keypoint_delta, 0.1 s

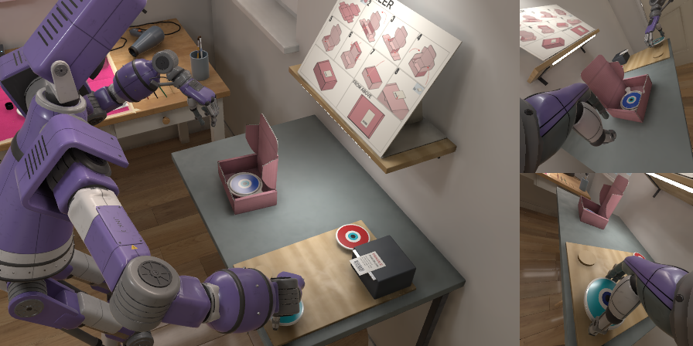R 49 1040 696, -4 100 2, 28 -1 96, 87, tips 16 -6 124, 21 96 125, 4 97 125, -12 94 121. L -166 940 1297, 19 98 -10, -87 21 45, 14, tips 15 -26 124, 15 -67 125, 7 -43 75, -10 -40 66. Base. Camera 1891, 0 66 75, 100 0 0

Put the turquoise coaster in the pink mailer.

R498492504505500515497500486t500517502i499491501m500496500r500498500 L500500500504499498496501502t500500500i500500500m500500499r500500500 B500500500
